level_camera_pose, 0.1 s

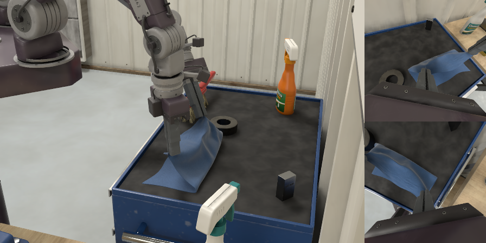R -19 528 892, 7 100 3, 41 0 -91, 2. L 50 530 1085, 32 80 -51, -84 0 -54, 3. Camera 626, 0 46 89, 100 0 0
R495632473507600503541500409002 L513633521532580449416500446003

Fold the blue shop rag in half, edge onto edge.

R491637475504600501541500409004 L508638523527586457416500446006
